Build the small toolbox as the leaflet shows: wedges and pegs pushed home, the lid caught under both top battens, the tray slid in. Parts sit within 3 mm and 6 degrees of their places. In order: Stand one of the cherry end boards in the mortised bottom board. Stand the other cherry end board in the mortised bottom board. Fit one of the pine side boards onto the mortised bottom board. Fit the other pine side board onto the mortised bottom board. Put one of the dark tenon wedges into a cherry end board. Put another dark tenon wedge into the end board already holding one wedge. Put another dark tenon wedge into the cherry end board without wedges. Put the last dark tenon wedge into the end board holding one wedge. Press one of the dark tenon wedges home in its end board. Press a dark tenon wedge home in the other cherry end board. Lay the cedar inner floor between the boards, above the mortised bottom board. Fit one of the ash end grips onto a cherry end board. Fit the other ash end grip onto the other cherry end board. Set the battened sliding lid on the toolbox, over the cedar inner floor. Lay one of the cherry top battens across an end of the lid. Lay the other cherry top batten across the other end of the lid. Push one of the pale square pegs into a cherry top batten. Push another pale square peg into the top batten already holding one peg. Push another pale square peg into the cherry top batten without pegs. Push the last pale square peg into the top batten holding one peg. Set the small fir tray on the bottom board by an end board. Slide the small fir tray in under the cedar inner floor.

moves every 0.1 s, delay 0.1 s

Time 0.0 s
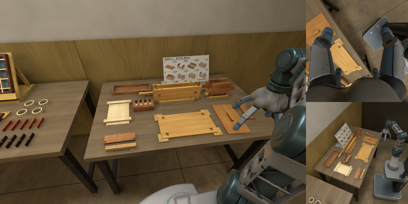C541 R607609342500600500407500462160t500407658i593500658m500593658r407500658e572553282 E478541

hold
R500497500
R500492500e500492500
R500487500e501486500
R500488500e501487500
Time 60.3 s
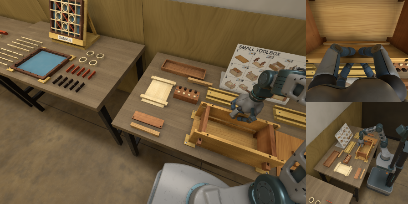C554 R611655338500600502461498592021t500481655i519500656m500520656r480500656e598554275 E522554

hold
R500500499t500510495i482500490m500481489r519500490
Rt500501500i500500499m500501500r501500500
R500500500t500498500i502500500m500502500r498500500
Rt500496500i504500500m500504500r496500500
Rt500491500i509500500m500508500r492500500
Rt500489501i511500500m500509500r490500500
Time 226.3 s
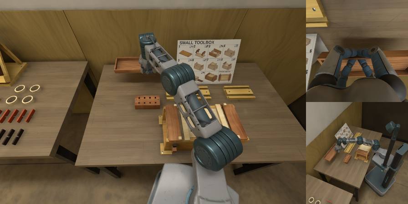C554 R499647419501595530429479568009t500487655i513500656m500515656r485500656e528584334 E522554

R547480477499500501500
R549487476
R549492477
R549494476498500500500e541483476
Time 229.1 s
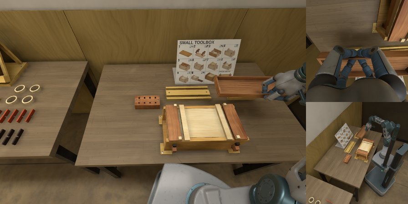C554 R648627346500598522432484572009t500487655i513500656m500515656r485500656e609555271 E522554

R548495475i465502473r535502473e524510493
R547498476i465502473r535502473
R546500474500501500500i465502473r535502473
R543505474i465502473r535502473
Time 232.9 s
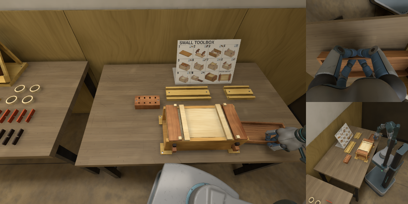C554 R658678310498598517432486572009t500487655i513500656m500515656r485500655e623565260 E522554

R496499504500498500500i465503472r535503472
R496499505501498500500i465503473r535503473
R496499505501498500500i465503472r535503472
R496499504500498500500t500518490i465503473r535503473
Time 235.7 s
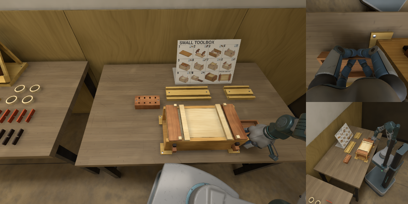C554 R626678313497598517428486568010t500487656i514500656m500516657r484500656e608557261 E522554

Rt500497500i503500500m500503500r497500500
Rt500496500i504500500m500504500r496500500
Rt500496499i504500499m500503499r497500499
hold
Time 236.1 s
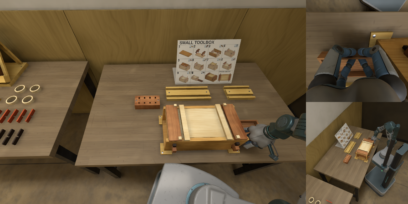C554 R626677313497598517428486568018t500482656i518500656m500520657r480500656e608557261 E522554

Rt500498500
Rt500498502i503500501m500501501r500500501
Rt500497502i504500501m500502501r499500501
Rt500497501m500502501r498500501
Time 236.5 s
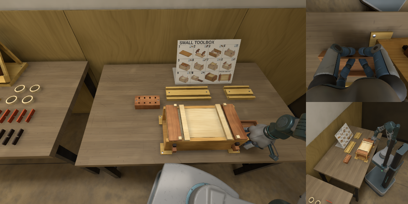C554 R626677313497598517428486568023t500479657i520500656m500521657r479500656e608557261 E522554

Rt500497501i503500501r498500501
Rm500502500r498500501
R500499500
R500490500
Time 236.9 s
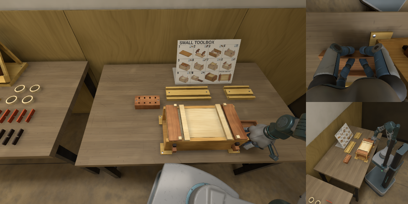C554 R626677313497598517428486568027t500477657i523500657m500523657r477500657e608557261 E522554

R500479500t500496500i504500500m500504500r496500500
R507473502499500501500t500484500i516500500m500515500r484500500
R516473506498500502500t500474500i527500500m500527500r473500500
R530483511497499504500t500467500i535500500m500535500r464500500
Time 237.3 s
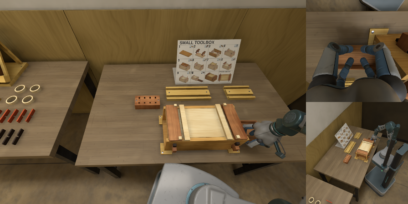C554 R629667314496599516429486569054t500462658i536500658m500536657r464500657e607554257 E522554

R543495516495499506500t500472500i530500500m500530500r470500500
R551503518494499507500
R553505519494499507500
R552504518494499507500
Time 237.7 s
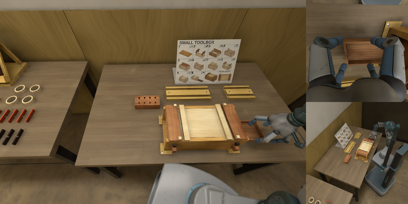C554 R652667322484599507429484569111t500435658i565500658m500565657r435500658e621563268 E522554

R552504519494499507500
R545511516495500505500
R535519512497500503500
R519523507499500502500
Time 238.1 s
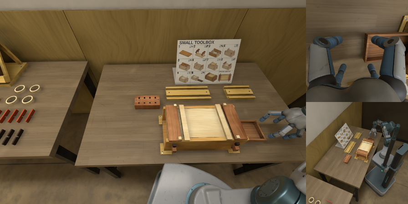C554 R668671327477597500430483569112t500435658i565500658m500565657r435500657e636580281 E522554

R505525503e508519505
R493517501500500499500e499507500
R486506500
R476501501
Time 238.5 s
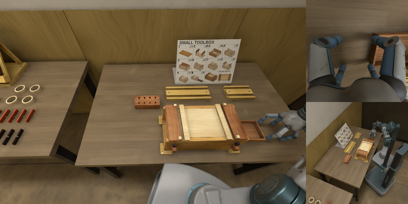C554 R666678328476597500430483569111t500435658i565500658m500565657r435500657e637584282 E522554

R467501500
R461500500
R460500500
R461500500
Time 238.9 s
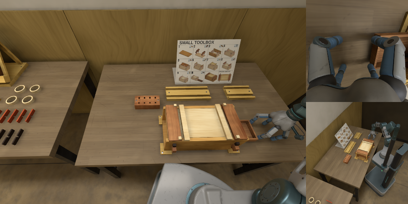C554 R652678328477597500430483569111t500435658i565500658m500565657r435500657e630576281 E522554

R462499500
R464499500
R468499500
R474500499
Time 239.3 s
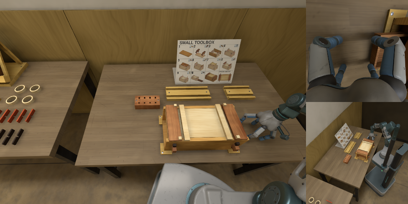C554 R635678328477597500430484569111t500435658i565500658m500565657r435500657e622570280 E522554

R480500499
R488500500
R495500500
hold
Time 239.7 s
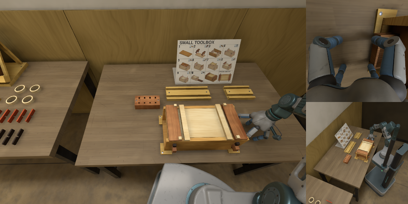C554 R631678328477597500430483569111t500435658i565500658m500565657r435500657e620568280 E522554

hold
hold
R498500500
R496500500
R495500500
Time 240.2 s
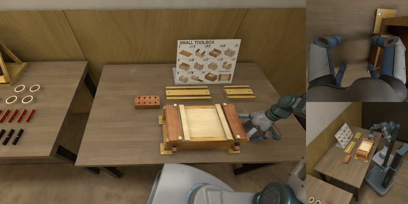C554 R630678328476597500430483569111t500435658i565500658m500565657r435500657e619568280 E522554

R494500500
R494500500
R494500500
R495500500
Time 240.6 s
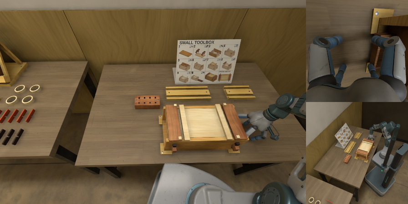C554 R627678328476597500430483569111t500435658i565500658m500565657r435500657e618568280 E522554

R495500500
R494500500
R494500500
R494500500
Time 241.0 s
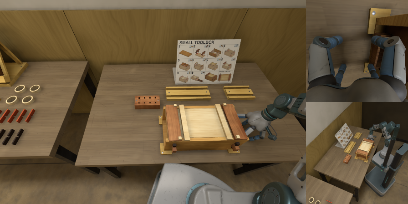C554 R625678328476597500430483569111t500435658i565500658m500565657r435500657e617567280 E522554

R495500500
R495500500
R494500499
R494500499
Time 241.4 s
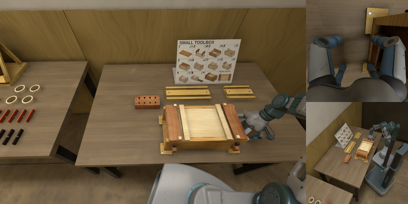C554 R623678328476597500430483569111t500435658i565500658m500565657r435500657e616566280 E522554

R494500500
R495500500
R495500500
R496500500
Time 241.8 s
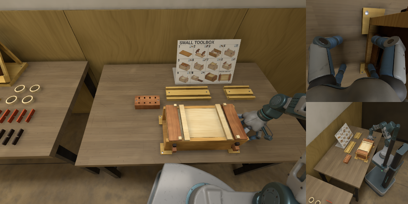C554 R621678328477597500430483569111t500435658i565500658m500565657r435500657e615566280 E522554

hold
hold
hold
R512497500
R524493501t500494500i507500500m500507500r493500500
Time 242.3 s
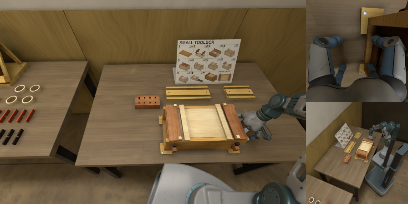C554 R622678328477597499430483569112t500435658i565500658m500565657r435500657e616566280 E522554

R532486501500500499500t500482500i518500500m500518500r482500500
R532478501500500498500t500474500i526500500m500526500r474500500
R529467501500500497500i522500500m500522500r478500500e503496487
R526460500500500497500t500489499i513500499
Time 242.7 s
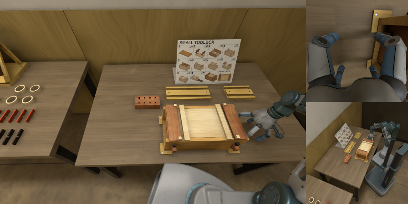C554 R634671328478598500429485569153t500413658i585500658m500585658r415500658e619565277 E522554

R524456500500500496500
R523456501500500496500
R521459501500500496500
R520463500500500497500
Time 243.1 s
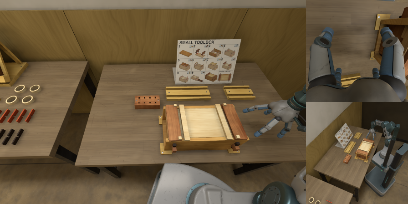C554 R644652328484599500429488569160t500407658i593500657m500594658r406500658e618561272 E522554

R515472501500500498500
R510481501500500498500
R505491500
R501497500
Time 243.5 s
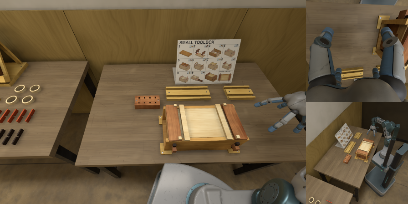C554 R650641328487599500428491569160t500407657i593500657m500594658r406500658e618560272 E522554

hold
hold
hold
hold
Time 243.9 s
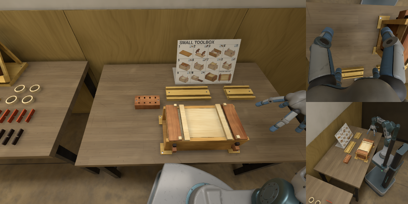C554 R650641328487599500428491569160t500407657i593500657m500594658r406500658e618560272 E522554

hold
hold
hold
hold
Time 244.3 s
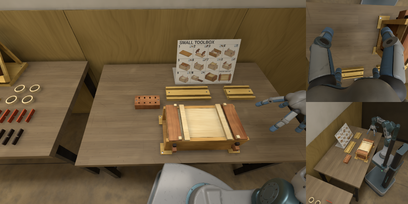C554 R650641328487599500428491569160t500407657i593500657m500594658r406500658e618560272 E522554

hold
hold
hold
hold
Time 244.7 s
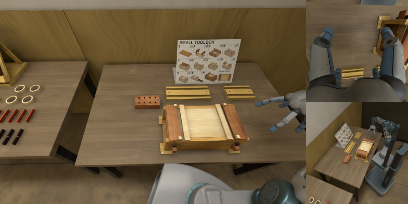C554 R650641328487599500428491569160t500407657i593500657m500594658r406500658e618560272 E522554

done
